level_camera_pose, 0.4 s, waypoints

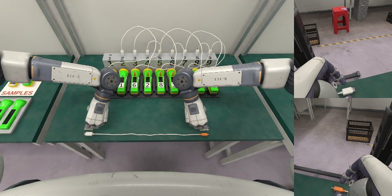R 248 520 234, 56 83 0, -9 6 -99, 9, tips 15 29 124, 15 64 125, 6 43 74, -10 40 66, -21 39 59. L -252 519 237, -56 83 2, -7 -7 100, 14, tips 15 -26 124, 15 -67 126, 6 -44 74, -10 -40 66, -21 -39 59. Base. Head 0 55. Camera 605, 0 82 57, 100 0 0
R562630308556583500491506401009t500500500i500500500m500500500r500500500l500500500 L437630309444583502493493600014t500500500i500500500m500500500r500500500l500500500 B500500500 E500500

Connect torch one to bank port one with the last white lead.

R563639307562579499499500400010l500500501 L436639308438579500501500600013r500500499l501500499
